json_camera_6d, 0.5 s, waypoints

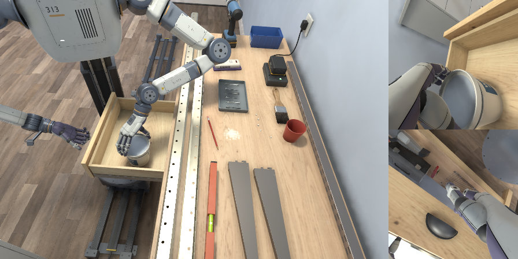R -508 14 1042, 96 -16 -23, 28 61 74, 0, tips 64 95 80, 23 80 105, 5 84 111, -13 78 106, -32 69 91. L -243 60 937, 12 80 58, 79 -44 44, 96, tips 16 15 120, 21 -111 121, 4 -112 122, -12 -106 122, -28 -103 103. Base. Camera 1602, 4 -63 -78
{"right": {"position": [-0.508, 0.014, 1.042], "rotation": [-0.019, 0.778, -0.628, 0.281, 0.607, 0.744], "gripper": 0.000, "thumb": [0.064, 0.095, 0.080], "index": [0.023, 0.080, 0.105], "middle": [0.005, 0.084, 0.111], "ring": [-0.013, 0.078, 0.106], "little": [-0.032, 0.069, 0.091]}, "left": {"position": [-0.243, 0.060, 0.937], "rotation": [-0.607, -0.402, 0.685, 0.785, -0.437, 0.439], "gripper": 0.096, "thumb": [0.016, 0.015, 0.120], "index": [0.021, -0.111, 0.121], "middle": [0.004, -0.112, 0.122], "ring": [-0.012, -0.106, 0.122], "little": [-0.028, -0.103, 0.103]}, "base": [0.000, 0.000, 0.000]}

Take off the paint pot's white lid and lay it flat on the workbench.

{"right": {"position": [-0.508, 0.014, 1.042], "rotation": [-0.019, 0.778, -0.628, 0.281, 0.607, 0.744], "gripper": 0.000, "thumb": [0.064, 0.096, 0.079], "index": [0.023, 0.080, 0.104], "middle": [0.005, 0.084, 0.111], "ring": [-0.013, 0.078, 0.106], "little": [-0.032, 0.069, 0.091]}, "left": {"position": [-0.216, 0.040, 0.880], "rotation": [-0.663, -0.366, 0.653, 0.735, -0.484, 0.475], "gripper": 0.096, "thumb": [0.014, 0.011, 0.122], "index": [0.021, -0.103, 0.125], "middle": [0.004, -0.107, 0.123], "ring": [-0.012, -0.104, 0.122], "little": [-0.028, -0.103, 0.103]}, "base": [0.000, 0.000, 0.000]}
